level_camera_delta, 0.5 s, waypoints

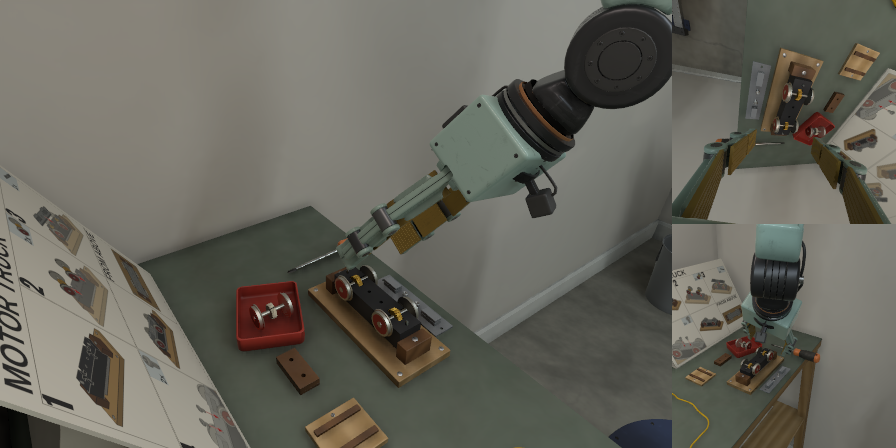R 62 361 516, -57 79 23, -67 -29 -68, 106. Camera 477, 0 54 84, 100 0 0

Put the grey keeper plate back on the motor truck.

R506500501534439488505
